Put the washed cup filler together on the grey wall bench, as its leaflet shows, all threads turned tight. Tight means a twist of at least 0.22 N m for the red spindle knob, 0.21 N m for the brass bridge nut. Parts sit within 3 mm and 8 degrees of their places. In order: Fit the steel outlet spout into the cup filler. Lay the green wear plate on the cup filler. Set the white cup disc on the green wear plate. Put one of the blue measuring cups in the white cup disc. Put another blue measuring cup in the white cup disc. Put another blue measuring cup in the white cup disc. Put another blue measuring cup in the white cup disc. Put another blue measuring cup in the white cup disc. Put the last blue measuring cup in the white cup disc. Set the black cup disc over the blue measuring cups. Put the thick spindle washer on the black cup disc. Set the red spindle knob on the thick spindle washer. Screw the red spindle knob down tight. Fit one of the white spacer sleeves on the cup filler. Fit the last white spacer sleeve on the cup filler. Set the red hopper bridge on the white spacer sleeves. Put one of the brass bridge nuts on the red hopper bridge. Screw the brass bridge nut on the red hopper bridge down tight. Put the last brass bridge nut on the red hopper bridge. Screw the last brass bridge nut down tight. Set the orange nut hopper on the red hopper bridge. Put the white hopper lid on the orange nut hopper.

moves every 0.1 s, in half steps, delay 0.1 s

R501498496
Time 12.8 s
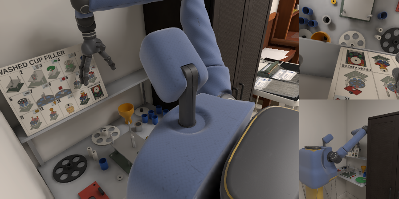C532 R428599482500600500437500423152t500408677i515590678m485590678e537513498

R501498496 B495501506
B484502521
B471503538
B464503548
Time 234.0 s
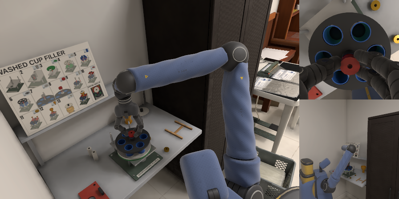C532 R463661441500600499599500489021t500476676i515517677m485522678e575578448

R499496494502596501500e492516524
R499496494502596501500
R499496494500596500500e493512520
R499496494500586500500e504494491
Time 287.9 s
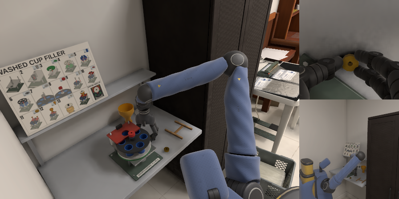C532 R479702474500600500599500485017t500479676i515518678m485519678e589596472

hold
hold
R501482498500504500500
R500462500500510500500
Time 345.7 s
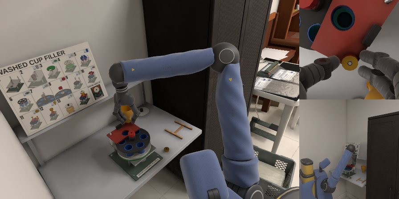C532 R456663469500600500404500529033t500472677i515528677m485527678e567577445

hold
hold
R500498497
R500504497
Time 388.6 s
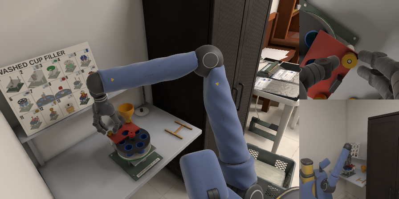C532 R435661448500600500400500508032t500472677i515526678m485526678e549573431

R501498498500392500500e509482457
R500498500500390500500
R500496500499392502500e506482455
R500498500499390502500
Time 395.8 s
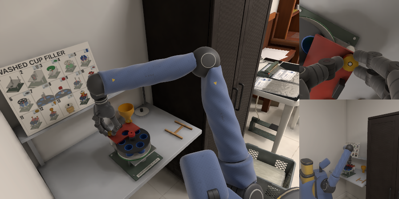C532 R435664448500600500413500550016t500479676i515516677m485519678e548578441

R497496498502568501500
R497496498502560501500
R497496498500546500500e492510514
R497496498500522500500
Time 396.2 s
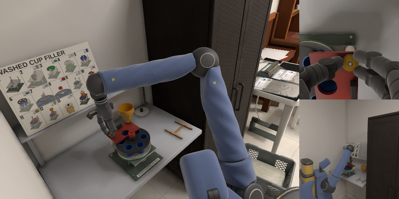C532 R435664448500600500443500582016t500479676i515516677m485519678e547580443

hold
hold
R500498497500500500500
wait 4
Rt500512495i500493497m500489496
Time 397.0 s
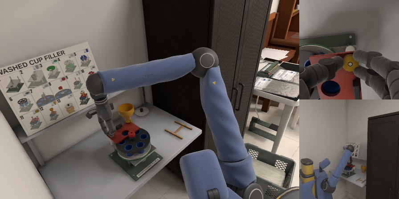C532 R435664448500600500445500584016t500479676i515516677m485519678e547580444

R500498497500498500500t500503499i500498499m500497499
R500496497500494500500t500499500i500501500m500501500
R500494497500490500500t500498500i500502500m500502500
R500488497500476500500t500497500i500503500m500503500
R500482497500458500500t500495500i500507500m500506500
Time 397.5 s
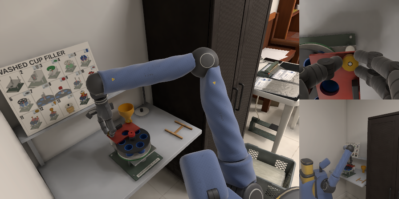C532 R435663448500600499439500580021t500477676i515518677m485521678e547579442

R500484497500432500500i500507501e505480464
R500490500502410501500i500506501e508476456
R501492498502400501500e509478457
R503498500500398500500e509480462
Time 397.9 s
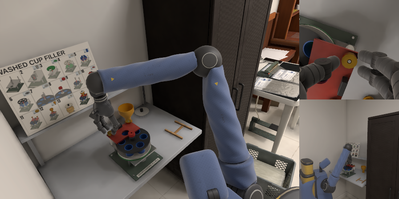C532 R435661448500600500406500534031t500472676i515525678m485527678e549574433

R503508500500398500500i500501500
R500514500500406500500
R498510499500442500500
hold
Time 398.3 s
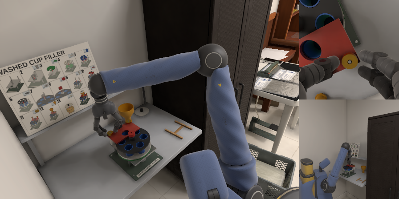C532 R435663449500600500407500464032t500472676i515526678m485527678e550571428

hold
hold
R500500497
R501506496
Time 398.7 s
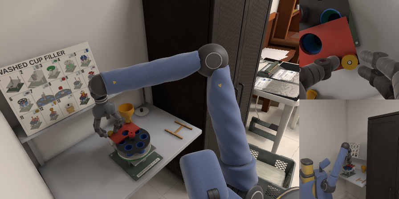C532 R435663449500600500408500461032t500472676i515526678m485527678e551571428

R501508496
R500506497
R500498497
Rt500499501
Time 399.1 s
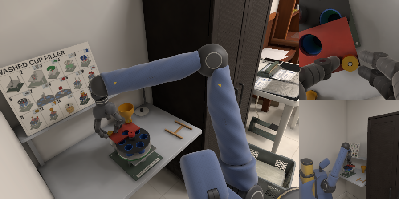C532 R435664449500600500408500461031t500473676i515526678m485527678e550571428

hold
hold
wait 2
Rt500504500i500495500m500494499
Rm500494500e497508520
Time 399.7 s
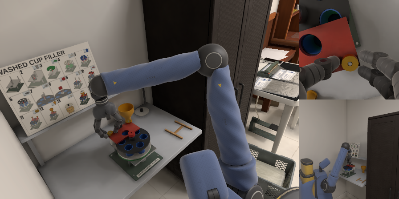C532 R435664449500600500408500461031t500473676i515526678m485527678e551571428

R500498497500502500500t500505500i500495500
R498498499500504500500t500501500i500495500m500501500e496512522
R500498497500504500500t500499500i500495500m500500499e495514524
R500498497500506500500i500495500e494512525
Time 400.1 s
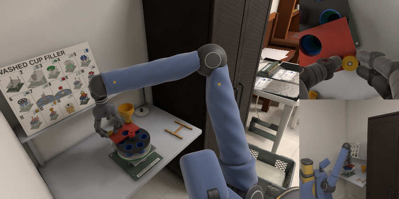C532 R435664449500600500407500463024t500475677i515520678m485524679e550574433

R500498497500514500500t500504499i500498499m500496499e493514530
R500498497500522500500t500512496i500493497m500490497
R500500497500526500500t500513496i500492497
R498498496503528500500t500509497m500494498
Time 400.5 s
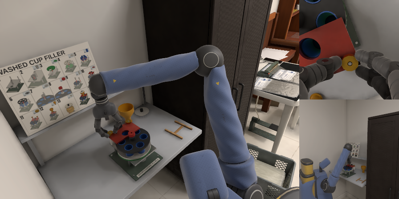C532 R435664449499600500403499475020t500477676i515519678m485520677e550576438

R497498498501528498500t500511496i500491497m500493498
R497498498500528500500t500513495i500490496m500491497e496502502
R498498499500528500500t500515494i500490496m500489496
R500498497500528500500t500517494i500489496m500488496
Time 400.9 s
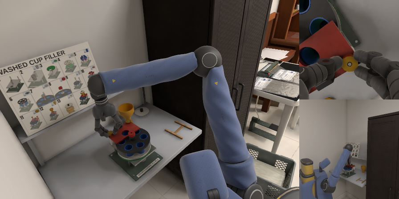C532 R435664449500600500400500496018t500478676i515516677m485520677e549576438

R498498499500528500500t500518493i500488495m500486495
R498496499502528501500
R497496498502528501500
R498496499500526500500e495504504
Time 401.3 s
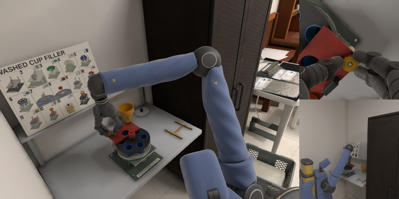C532 R435664448500600500401500516016t500479676i515515677m485519677e548578442

R498496499500520500500
R498496499500514500500
R497496500500512500500i500491497
R500498497500498500500
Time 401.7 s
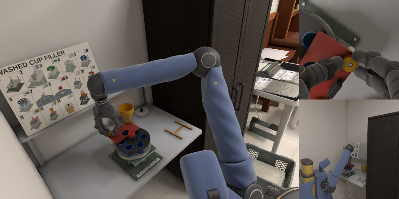C532 R435664448500600500404500529016t500479676i515514676m485520677e548578442

hold
hold
hold
hold
R498498499500510500500e498498496
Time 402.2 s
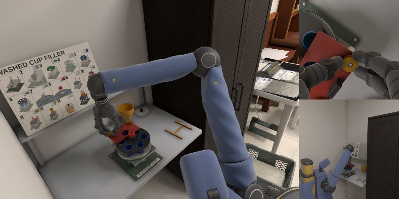C532 R435664448500600500404500526016t500479676i515515677m485520677e548578442

R497498500503518500500e497496490
R497498500503520500500e497496490
R497498500500518500500e498498493
R497498500500518500500
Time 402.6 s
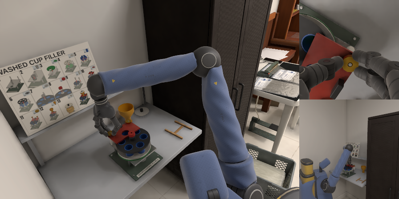C532 R435664448500600500407500537016t500479676i515514677m485520677e548577439

R497498500502516501500
R498498499502510501500
hold
hold
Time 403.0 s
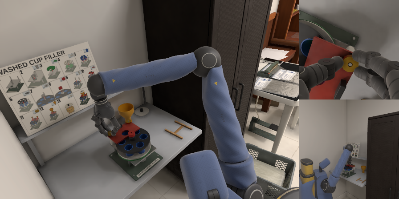C532 R435664448500600500410500544016t500479676i515514677m485520677e548578440

R500498497500500500500
hold
hold
hold
R500498497500500500500
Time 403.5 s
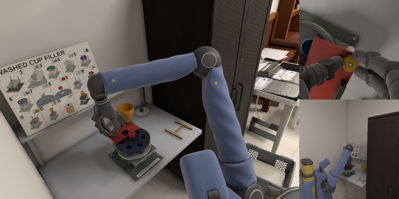C532 R435664448500600500410500543016t500479676i515514677m485520677e548578440

hold
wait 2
R498498499t500512495i500494498m500490496
R497498500501504498500t500504499i500498499m500497499
Rt500499500i500501500m500501500
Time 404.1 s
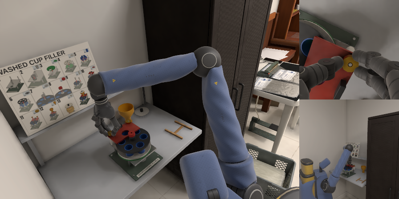C532 R435664448500600500410500543016t500479676i515514677m485520677e548578440

R498494499502504501500t500498500i500503500m500502500
R498482499t500498499i500504500m500504500
R500466497t500497499i500505500m500505500
R500452497t500496500i500509500
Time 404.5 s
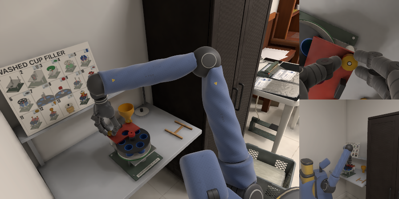C532 R435662449500600500410500545022t500475676i515518677m485523677e548576438

R500446497t500497501i500508501m500503501
R500448497e490480450
R500458497e491478446
R500476497m500501500e493486465
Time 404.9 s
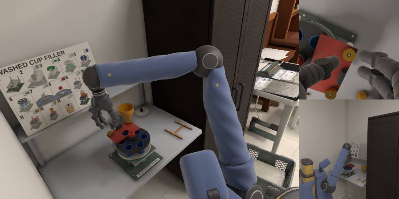C532 R435651448500600500411500545032t500472676i515526678m485526678e547572427

R500492497i500501500
hold
hold
hold
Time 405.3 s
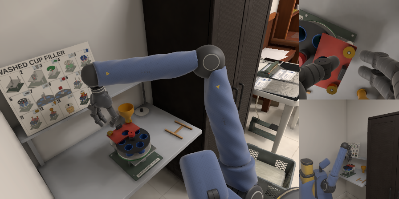C532 R435649448500600500411500545033t500472677i515527678m485527678e547571426

hold
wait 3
B500500497
B500500487
B500500472
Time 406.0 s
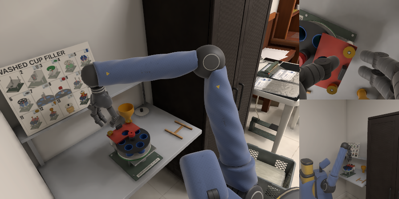C532 R435649449500600500411500545033t500472677i515527678m485527678e549571426

R501498496 B500500458
B500500447
R500498497 B500500438
B500500432
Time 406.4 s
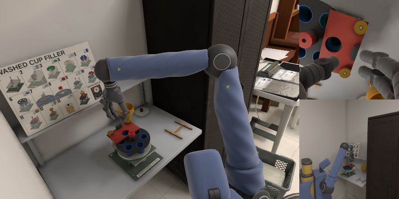C532 R453649462500600500418500557033t500472677i515527678m485527678e564571423

B500500427
B500500428
B500500433
B500500438
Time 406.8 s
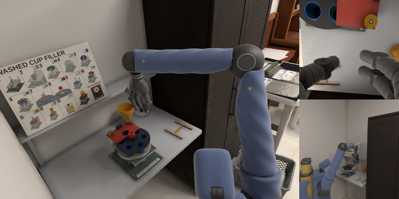C532 R484649478500600500432500574033t500472677i515527678m485527678e584571416

B500500448
B500500458
B500500472
B500500487
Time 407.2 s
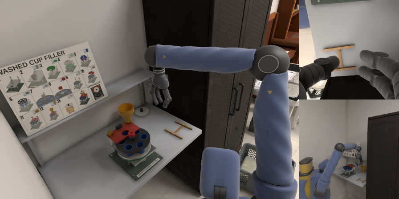C532 R507649485500600500444499583033t500472677i515527678m485527678e595572410

hold
hold
hold
hold
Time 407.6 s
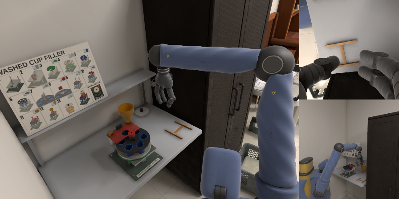C532 R509649485500600500445500583033t500472677i515527678m485527678e595571410

R497494498503488502500t500493500i500507500m500507500
R494492498505474504500t500485500i500515500m500515500
R490494500508460506500t500477500i500522500m500522500
R480496503512450507500t500474500i500526500m500526500
